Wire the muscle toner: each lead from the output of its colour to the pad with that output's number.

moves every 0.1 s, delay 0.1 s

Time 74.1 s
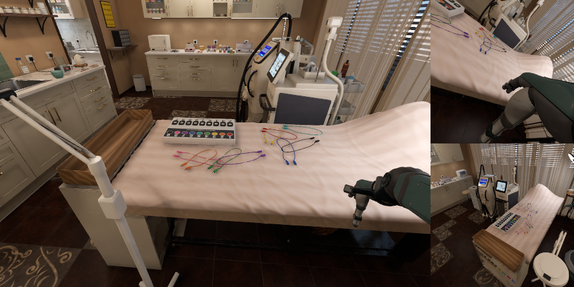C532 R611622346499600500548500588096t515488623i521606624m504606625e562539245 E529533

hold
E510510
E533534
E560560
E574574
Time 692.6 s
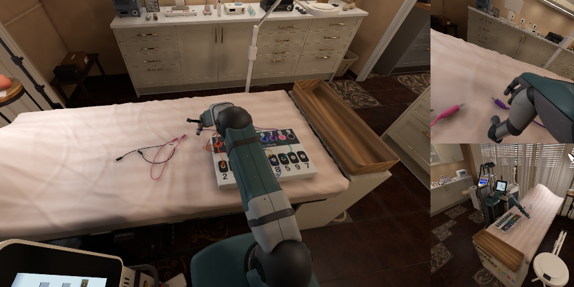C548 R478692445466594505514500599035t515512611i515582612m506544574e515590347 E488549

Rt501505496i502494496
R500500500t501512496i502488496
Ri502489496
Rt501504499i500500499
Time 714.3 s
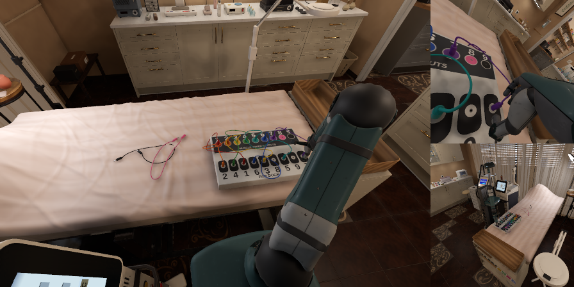C548 R612680392501600501553499585036t514513612i515585612m506543573e571557320 E488549

R500499501m500500502
Ri500502500
R500499500i500499500
Ri500496501
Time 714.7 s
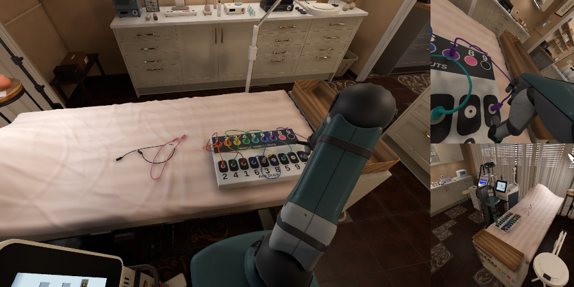C548 R611680392501600501553499585040t516512611i515591611m506543575e571557320 E488549

Ri500495501
R500499500i500494501
R500498500i500494500m499501500
R500496500i500495500
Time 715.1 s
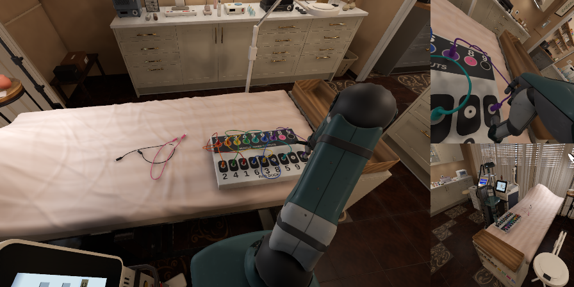C548 R611680392501600501553499585037t516512611i515585612m506543575e571557320 E488549

R500494500i500496500
R500489500
R500485500i500499500m501500499
R500479500i500501500
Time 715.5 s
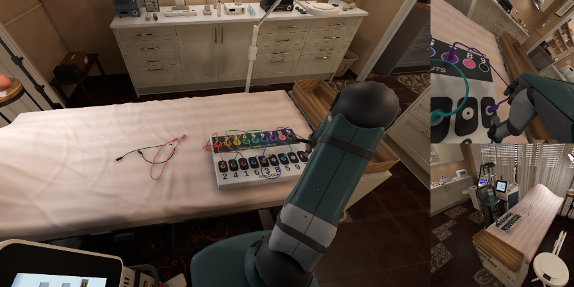C548 R611676392501600501553499585035t515512611i515580612m505544575e570555319 E488549

R499475500500499500500i500501500
R494476501499496498500
R486481504498493497500
R471488509498490497500
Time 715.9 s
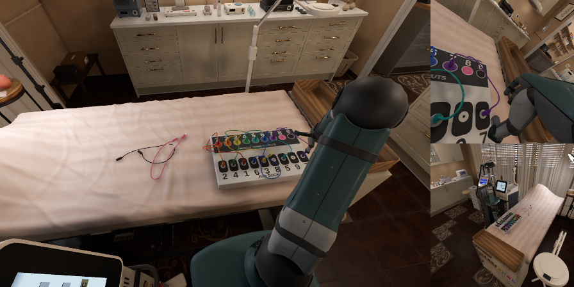C548 R610666392503600500550499587035t515512611i515581612m506544574e566550314 E488549

R458494512498487497500
R451497514499485497500
R447499515499485497500
R446500515499485498500
